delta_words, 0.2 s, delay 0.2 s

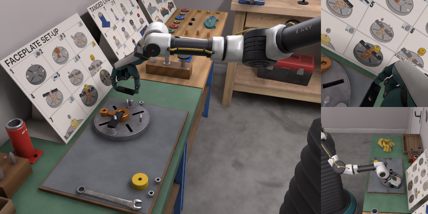R -125 557 887, -4 99 -13, -94 0 33, 45, tips 15 4 124, 15 84 126, 6 44 66, -10 40 59, -21 40 53. Base. Camera 633, 0 58 81, 100 0 0

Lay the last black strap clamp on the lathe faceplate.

R right 2 up 29 near 10 cw 26 close 15t502518499i501483499m500501497r499502498l500501498 B500500500
